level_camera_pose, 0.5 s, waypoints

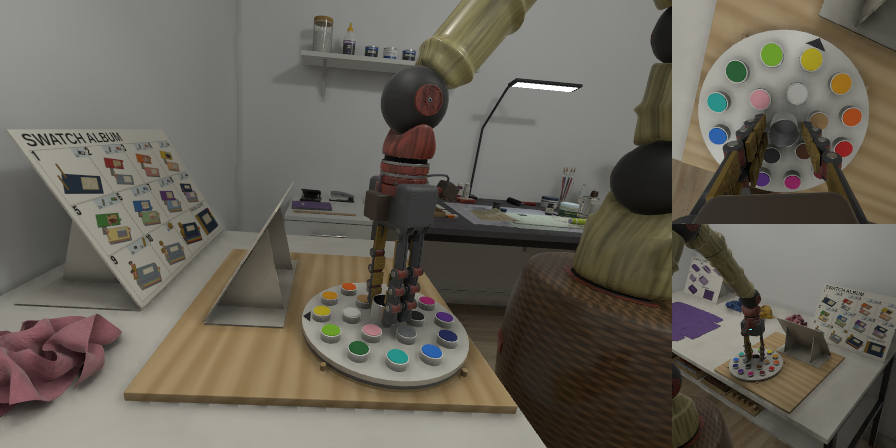R 94 236 424, 0 100 0, -44 0 90, 46. Base. Camera 299, 2 28 96, 100 -8 0
R523559356500600500456500590046 B500500500

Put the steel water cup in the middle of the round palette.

R525539356500600500456500590073
